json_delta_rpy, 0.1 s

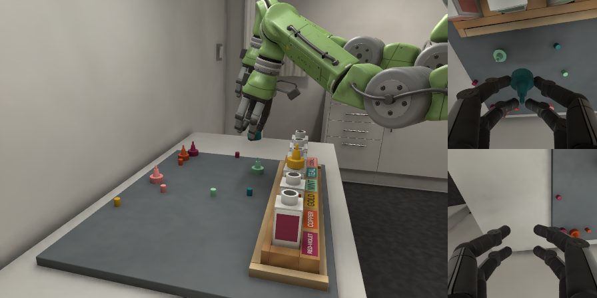R 589 -396 206, 23 -8 -97, 16 99 -4, 33, tips 18 -24 146, 18 24 146, -18 24 147, -18 -25 147. L 532 -119 154, 25 -6 -97, 17 99 -2, 29, tips 18 22 146, 18 -23 146, -18 -12 144, -18 12 143. Base. Camera 403 652 355, 23 -92 -31, -97 -25 2

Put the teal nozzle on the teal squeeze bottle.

{"left": {"position": {"x": -21.9, "y": 0.1, "z": 9.3}, "rotation": {"roll": 0.3, "pitch": 1.2, "yaw": 2.2}, "grip": 0.11, "thumb": {"thumb_x": 0.0, "thumb_y": -1.0, "thumb_z": -0.2}, "index": {"index_x": 0.0, "index_y": 2.1, "index_z": -0.6}, "middle": {"middle_x": 0.0, "middle_y": 2.3, "middle_z": -0.6}, "ring": {"ring_x": 0.0, "ring_y": -1.4, "ring_z": -0.2}}}
